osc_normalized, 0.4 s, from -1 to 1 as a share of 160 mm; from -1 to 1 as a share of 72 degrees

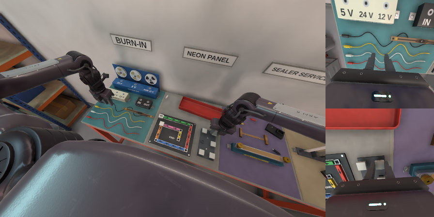R 441 -183 860, 0 0 -100, 2 -100 0, 27. L 375 479 923, 0 0 -100, 3 -100 0, 26. Base. Camera 121 26 1474, 51 19 -84, 35 -94 0

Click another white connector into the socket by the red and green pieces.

[0.002, 0.039, 0.181, 0.000, 0.000, 0.000, 0.70, 0.000, 0.000, 0.000, 0.000, 0.000, 0.000, 0.53, 0.000, 0.000, 0.000]
